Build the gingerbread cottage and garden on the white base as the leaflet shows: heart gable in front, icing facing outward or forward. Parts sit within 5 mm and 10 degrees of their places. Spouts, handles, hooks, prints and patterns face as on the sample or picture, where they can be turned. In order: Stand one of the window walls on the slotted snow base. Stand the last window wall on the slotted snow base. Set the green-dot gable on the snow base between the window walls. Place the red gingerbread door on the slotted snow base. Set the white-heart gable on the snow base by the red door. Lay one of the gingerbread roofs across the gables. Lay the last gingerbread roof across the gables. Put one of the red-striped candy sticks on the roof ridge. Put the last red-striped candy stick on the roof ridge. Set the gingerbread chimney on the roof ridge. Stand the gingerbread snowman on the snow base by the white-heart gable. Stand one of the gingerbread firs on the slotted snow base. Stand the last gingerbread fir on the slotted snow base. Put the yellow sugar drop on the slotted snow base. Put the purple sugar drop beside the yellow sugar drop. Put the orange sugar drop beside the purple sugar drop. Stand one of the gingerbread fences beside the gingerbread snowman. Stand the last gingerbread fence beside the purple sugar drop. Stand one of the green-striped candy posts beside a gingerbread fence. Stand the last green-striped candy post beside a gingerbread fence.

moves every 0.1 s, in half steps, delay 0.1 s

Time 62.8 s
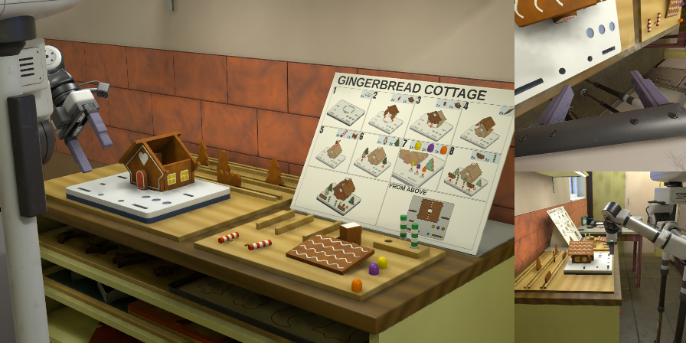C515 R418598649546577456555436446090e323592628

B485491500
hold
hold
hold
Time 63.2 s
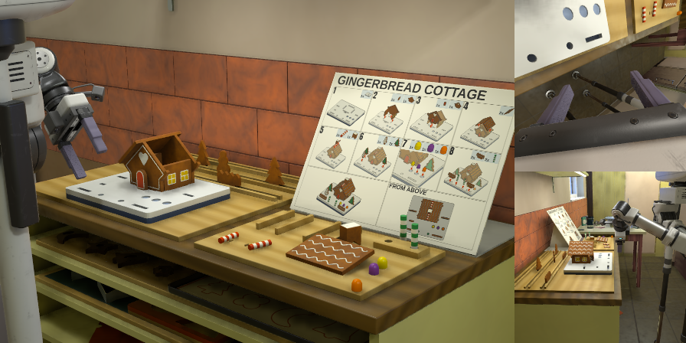C515 R418598639546577456555436446090e323592619

hold
hold
hold
R501486502504502498508
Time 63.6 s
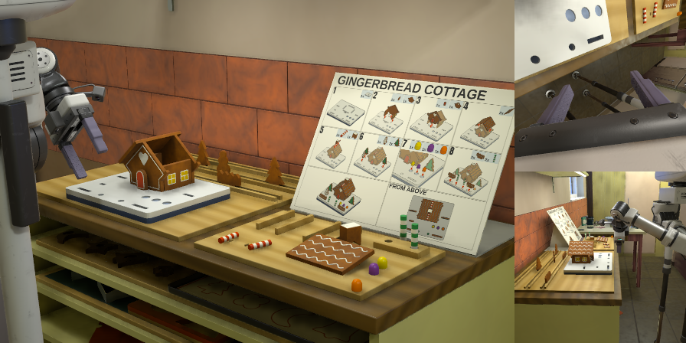C515 R418598640546577456555436446090e323592619

R507474501508508499500
R531476486516516497500
R561488466524524496500
R587498445532530494500
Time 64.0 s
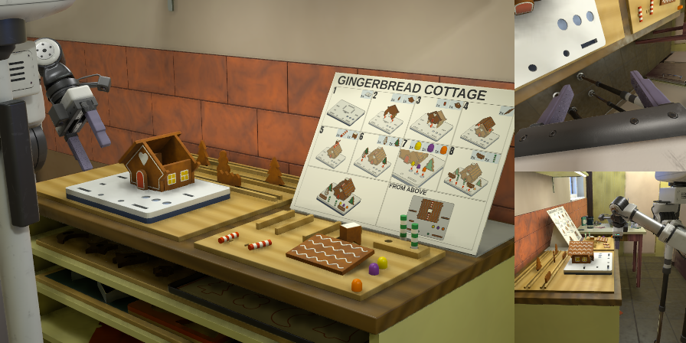C515 R420595639545579458551439439090e324589622

R602506434534534493500
R608510432532536494500
R608514432533538496500
R608514432531538497500
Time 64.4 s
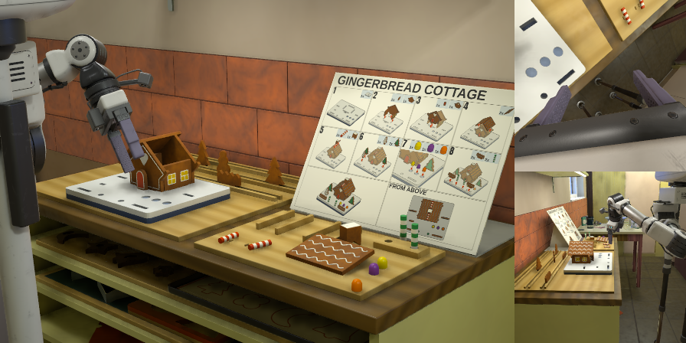C515 R443596624538587469528457414098e336584637

R607514430531538497500
R609512431530538499500
R609512431531540501500
R609512431529540502500
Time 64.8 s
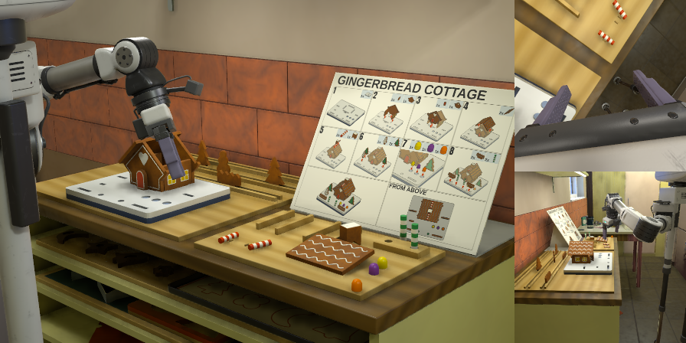C515 R466598610531593480502478402098e363570655

R608512432528540503500e684438520
R610512433528540503500e686448500
R610512433527540506500
R609512431527542506500
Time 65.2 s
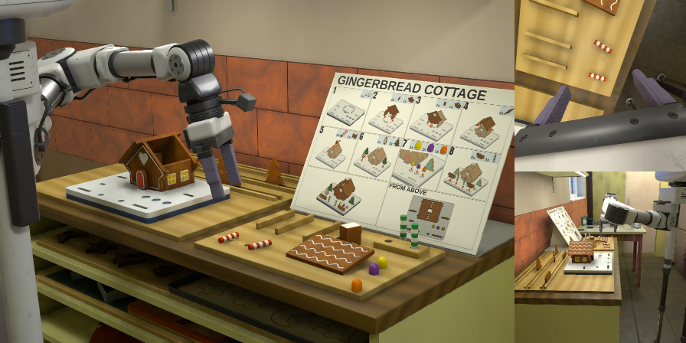C515 R488601595524597492473498404098e401557660

R610512433526542508500
R610514433524542509500
R609518436522540510500
R597528443520536511500
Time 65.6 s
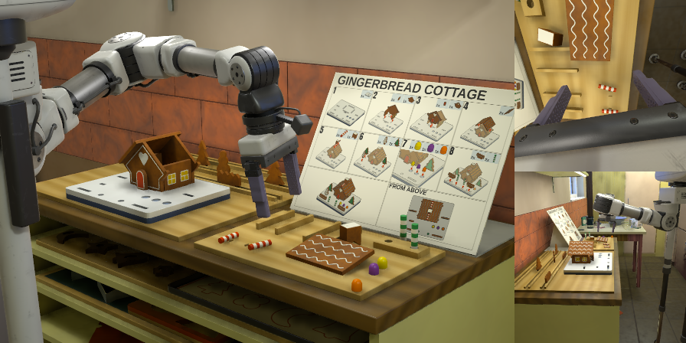C515 R508603582517598502448510415098e437548648

R583538456517530510500
R558542474511520506500
R533538490505510502500
R513524501503504501500
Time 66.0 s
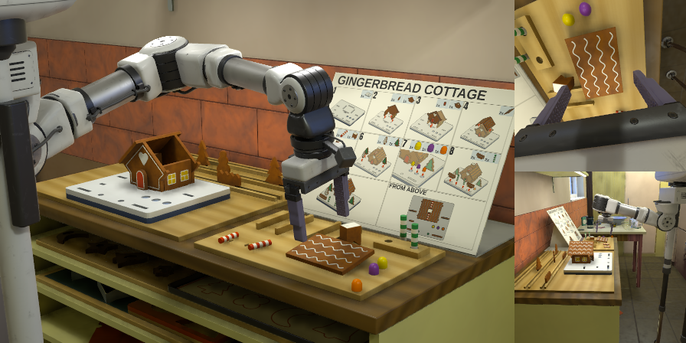C515 R526611572512599511429516431098e458549634

hold
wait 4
R501500502
hold
hold
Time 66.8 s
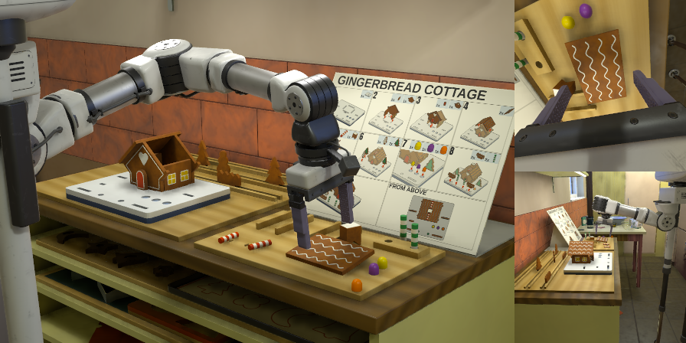C515 R527613572512599511429516432098e459551633

hold
R502510499501500497500
R502520499503500497500
R503532501503500497500
R505538502
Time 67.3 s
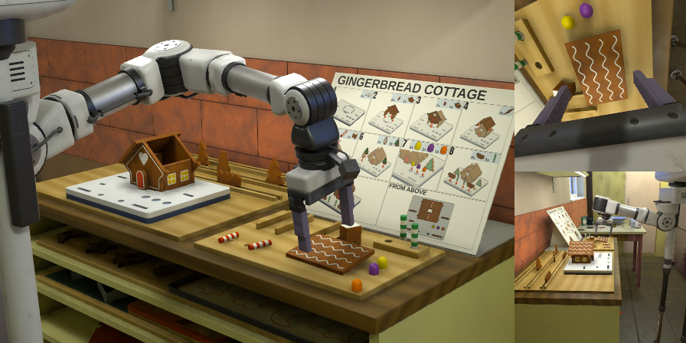C515 R527615572513598512429518432098e459551633

R505536502
R503524503
R501512502
hold
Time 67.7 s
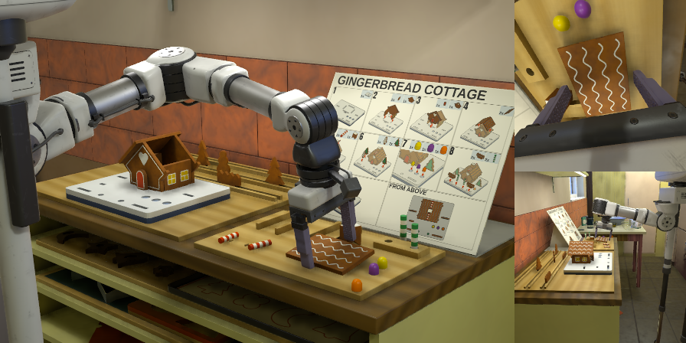C515 R528621572514598513429519432098e460554633

hold
R500504500502500499472
hold
hold
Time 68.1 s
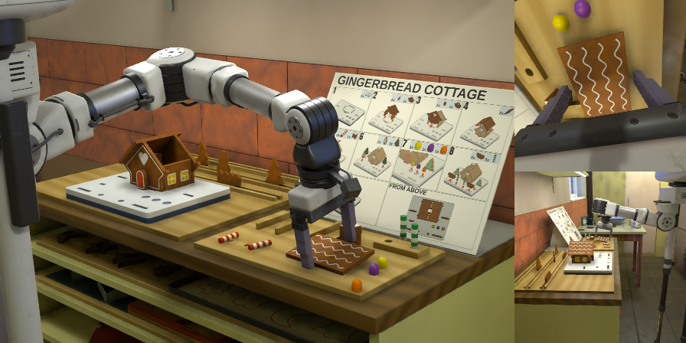C515 R528621572514598512429518432098e460554633

hold
hold
hold
hold
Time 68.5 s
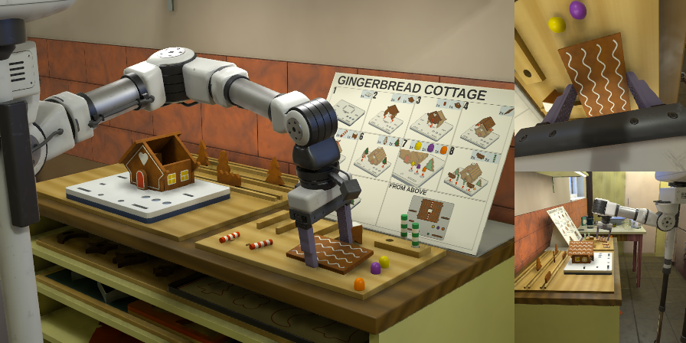C515 R528622572514598513429519432079e460554633

hold
hold
hold
hold
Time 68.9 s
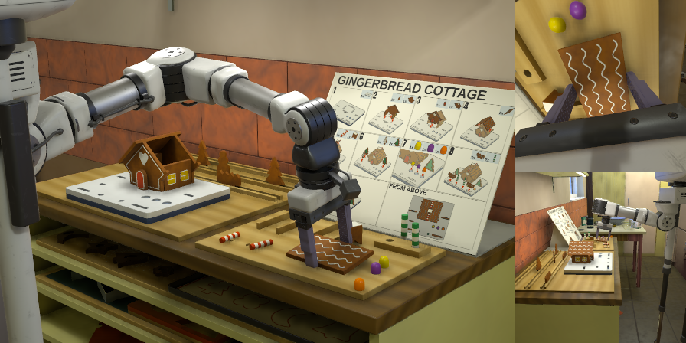C515 R528622572514598513429519432078e460554633

hold
hold
hold
hold
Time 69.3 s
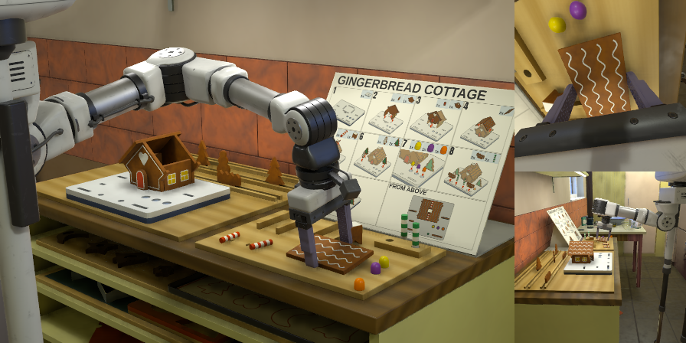C515 R528622572514598513429519432078e460555633

hold
hold
hold
R496480506501502502500
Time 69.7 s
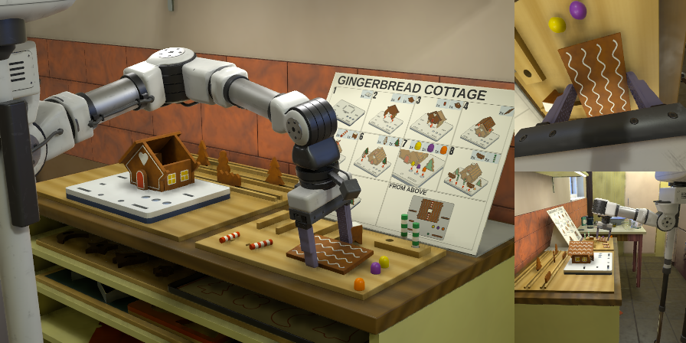C515 R528622572514598513429519432078e460555633

R489460514502506504500
R471446539507518510500
R451444566510530517500
R434450589513538525500
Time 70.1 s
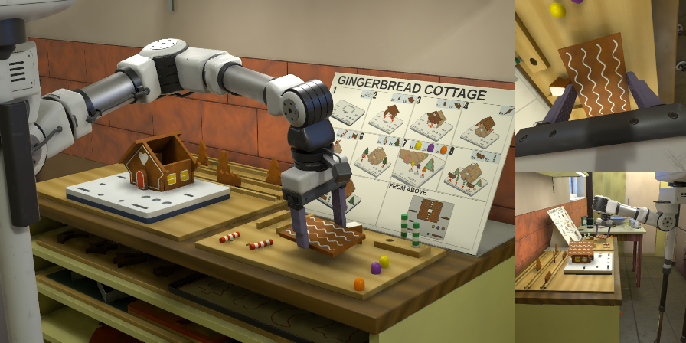C515 R524614578511598515422518439078e457551635

R426460599513544529500e436480542
R421470603512546532500
R421476603510546533500
R421476603508546533500
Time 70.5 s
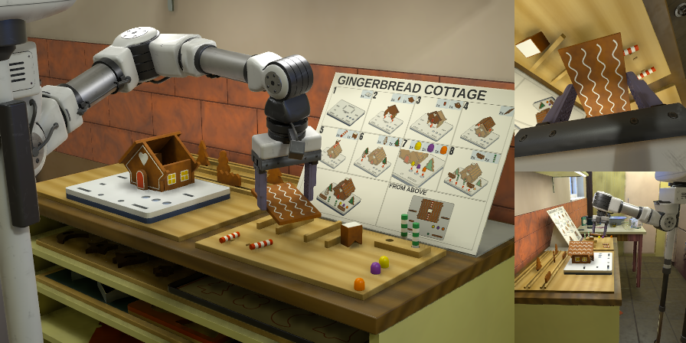C515 R509606599496597523405504468078e444546644

R422474605507546534500
R420474606505544535500
R420476606503544536500
R422476605501544537500
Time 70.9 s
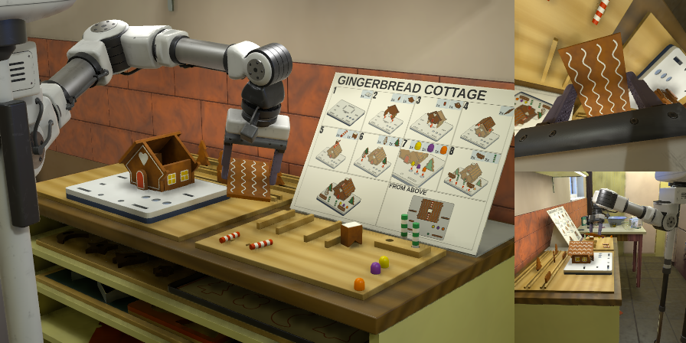C515 R492601621482593530402481500078e428543650

R422474605499544538500
R422474605498542540500e428458500
R422474605498542540500e430454494
R422478605496540539500e431472498
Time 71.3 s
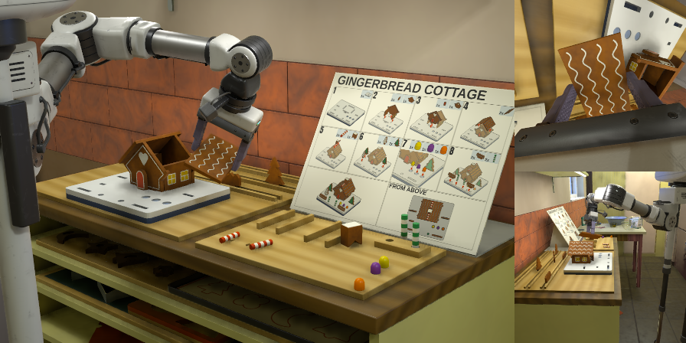C515 R476595643467587538415455529078e412538653

R421486603493536538500
R426498594493530534500
R437508579496524526500
R453520556498514516500
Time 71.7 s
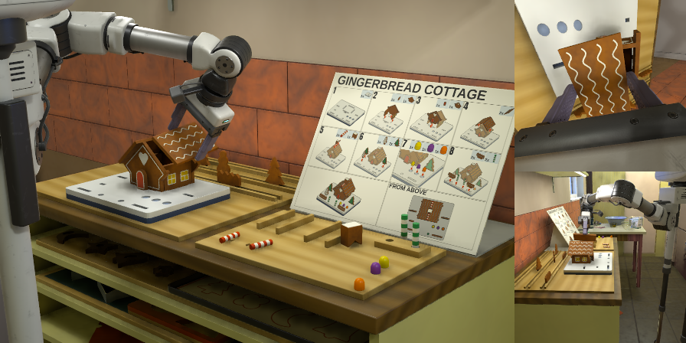C515 R460593663456579544439438550078e399535653

R472524535499506507500
R487516515
R497506503
hold
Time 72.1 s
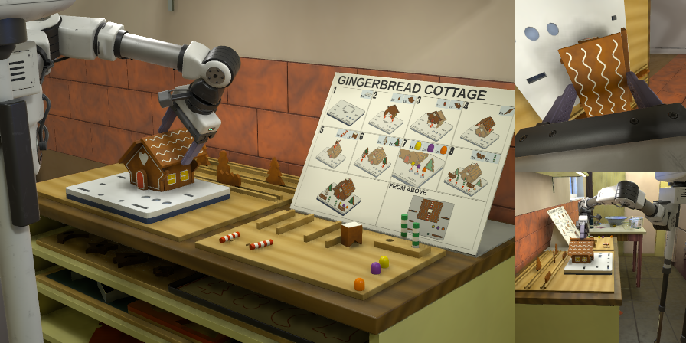C515 R455597670454577545444436553078e393536653

hold
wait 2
R498502501500502500500
R496504502498502501500
R495506504
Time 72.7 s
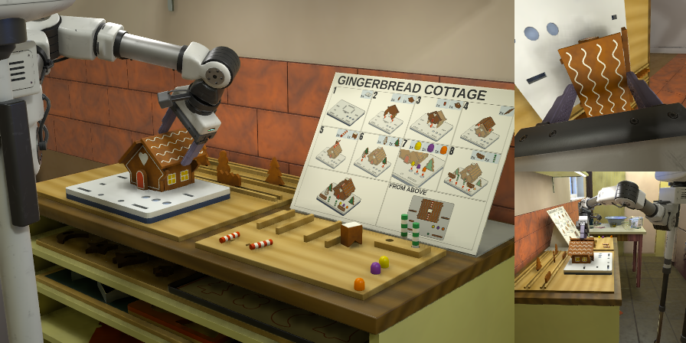C515 R455597670454577545445436553078e393536654

R495506504
R495506504
R497506503
R497506503
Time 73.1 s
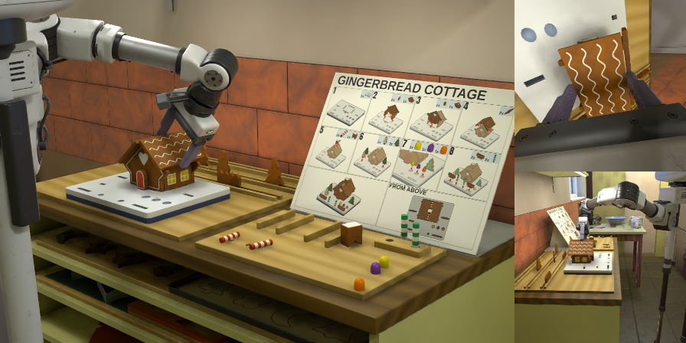C515 R454599671454577545445436554078e392537654

R497506503
hold
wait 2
R500500500500502500512
hold
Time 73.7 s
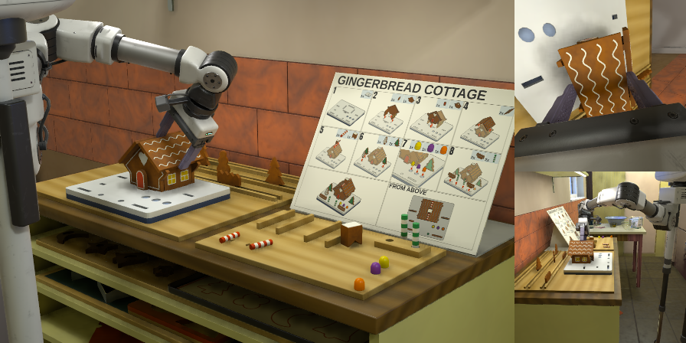C515 R454600671454577545445436554078e392537654

hold
hold
hold
hold
